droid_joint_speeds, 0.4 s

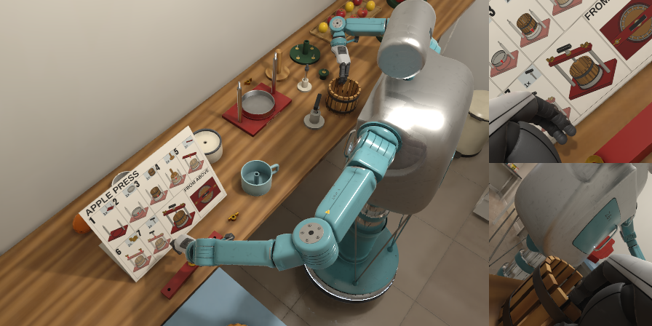R joints 32 68 -37 91 128 -99 -105, 306 -329 82, -21 35 -91, -45 79 40, 6, tips 15 34 124, 20 55 125, 5 55 126. L joints 19 88 -35 72 121 -38 -42, 427 619 64, 0 0 -100, -99 14 0, 62, tips 15 -8 124, 21 -85 125, 4 -85 125. Torso joints 337. Base. Camera 17 974 1221, 31 -52 -80, -87 -49 -2

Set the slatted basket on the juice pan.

[0.03, 0.08, 0.06, 0.10, 0.11, -0.02, 0.12, 1.00, 0.000, 0.000, 0.000, 0.000, 0.000, 0.000, 0.000, 0.000, 0.000, 0.00, 0.00, 0.00, 0.00, 0.01, 0.00, 0.00, 0.36, 0.000, 0.000, 0.000, 0.000, 0.000, 0.000, 0.000, 0.000, 0.000, 0.000, 0.000, 0.000, 0.000]
